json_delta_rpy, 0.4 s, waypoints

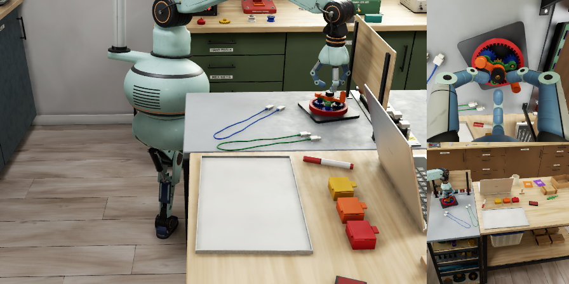R -198 -663 962, -1 -1 -100, -13 -99 1, 32, tips 0 -25 132, 21 11 133, -20 13 132. Base. Camera -1771 -956 1621, 80 36 -48, 41 -91 0

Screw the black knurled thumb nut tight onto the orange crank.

{"arm": {"position": {"x": 0.6, "y": 0.8, "z": 1.4}, "rotation": {"roll": 0.8, "pitch": -0.1, "yaw": 50.6}, "grip": 0.24, "thumb": {"thumb_x": 0.0, "thumb_y": -0.3, "thumb_z": -0.1}, "index": {"index_x": 0.1, "index_y": 1.4, "index_z": 0.0}, "middle": {"middle_x": -1.6, "middle_y": -0.2, "middle_z": 0.0}}, "base": {"forward": -0.1, "left": 0.0, "turn_left": 0.0}}
